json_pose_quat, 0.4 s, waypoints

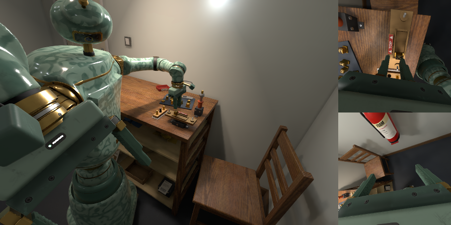R 327 -454 327, 58 -4 -81, -44 -85 -27, 110. L 442 228 116, 8 1 -100, -60 -80 -5, 27. Base. Camera 390 -574 532, 1 86 -50, 100 3 6
{"right": {"position": [0.327, -0.454, 0.327], "rotation": [0.064, -0.916, 0.263, -0.298], "gripper": 0.110}, "left": {"position": [0.442, 0.228, 0.116], "rotation": [0.016, -0.948, 0.316, -0.036], "gripper": 0.027}, "base": [0.000, 0.000, 0.000]}

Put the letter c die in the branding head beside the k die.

{"right": {"position": [0.327, -0.453, 0.328]}, "left": {"position": [0.451, 0.301, 0.128], "rotation": [0.138, -0.826, 0.525, -0.152], "gripper": 0.030}}
